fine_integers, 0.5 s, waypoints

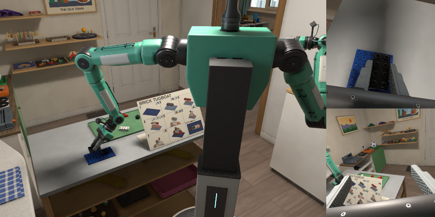R 428 -289 1396, 34 94 -7, 94 -34 -2, 110. L 62 675 866, -47 54 -70, 75 66 0, 30. Base. Camera -1009 79 1700, 87 16 -46, 18 -98 -1
42817,-28904,139591,-15307,-10456,-14035,11000,6179,67523,86559,-9831,-21682,-4175,3020,0,0,0

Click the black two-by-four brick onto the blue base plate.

42874,-28914,139567,-15298,-10454,-14045,11000,5089,66616,86024,-9837,-21669,-4153,2082,-3,-9,1
